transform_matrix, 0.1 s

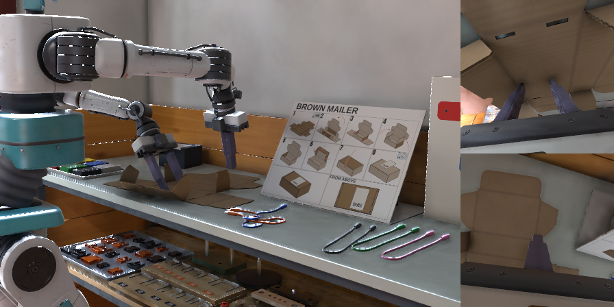R 624 -93 76, 24 7 -97, 15 -99 -4, 0. L 454 -29 19, 4 -58 -81, 100 7 0, 59. Base. Camera -577 -1350 393, 68 72 -16, 72 -69 0
right matrix: 0.960 0.151 0.237 0.624 0.138 -0.988 0.072 -0.093 0.245 -0.036 -0.969 0.076; gripper: 0.000
left matrix: -0.052 0.998 0.040 0.454 0.813 0.066 -0.578 -0.029 -0.579 0.003 -0.815 0.019; gripper: 0.059
base: 0.000 0.000 0.000

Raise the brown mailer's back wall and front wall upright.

right matrix: 0.955 0.152 0.253 0.628 0.142 -0.988 0.058 -0.096 0.259 -0.019 -0.966 0.049
left matrix: -0.042 0.999 0.030 0.449 0.825 0.052 -0.563 -0.030 -0.564 0.001 -0.826 0.002; gripper: 0.060
